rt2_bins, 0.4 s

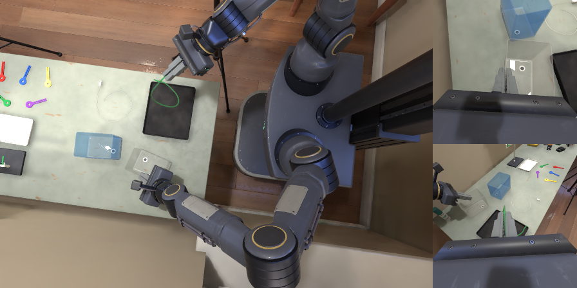R 488 -5 231, 67 52 -54, 61 -79 0, 3. L 554 288 64, 63 -18 -75, -27 -96 0, 2. Camera 327 239 967, 1 -10 -100, -99 -14 0

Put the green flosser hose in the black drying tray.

0 117 153 96 128 128 128 255 128 128 128 128 128 128 255
